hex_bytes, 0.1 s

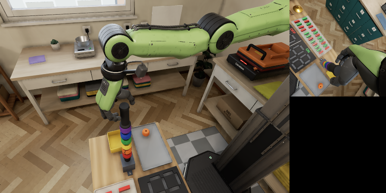R -48 392 344, 38 87 32, -70 50 -51, 49, tips 16 14 125, 24 79 125, 6 78 125, -10 41 66. Base. Camera 815, 3 69 72, 100 -5 0

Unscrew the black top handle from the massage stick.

7F77F98018399A3A457B9800800800800800800800800800800800800800800800
